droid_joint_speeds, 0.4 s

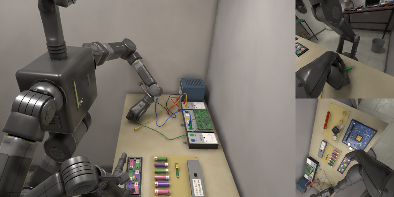R joints -11 49 30 133 91 -95 120, 302 -264 252, 19 94 -29, 23 -33 -92, 96, tips 15 -12 123, 21 106 124, 4 106 125, -13 107 122, -28 104 102. L joints 57 72 -98 104 109 -77 -91, 173 346 15, -36 20 -91, 50 86 0, 9, tips 18 -30 107, 18 -65 108, 6 -43 74, -10 -40 66, -22 -39 59. Torso joints 374. Base. Camera 441 -748 835, -13 84 -52, 99 16 1

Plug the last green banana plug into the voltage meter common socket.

[0.00, 0.00, 0.00, 0.00, 0.00, 0.00, 0.00, 0.00, 0.000, 0.000, 0.000, 0.000, 0.000, 0.000, 0.000, 0.000, 0.000, 0.000, 0.000, 0.000, 0.000, 0.000, 0.000, -0.06, -0.02, -0.02, -0.01, -0.05, 0.07, -0.03, 0.91, 0.000, 0.000, 0.000, 0.000, 0.000, 0.000, 0.000, 0.000, 0.000, 0.000, 0.000, 0.000, 0.000, 0.000, 0.000, 0.000, 0.000, 0.000, 0.000]
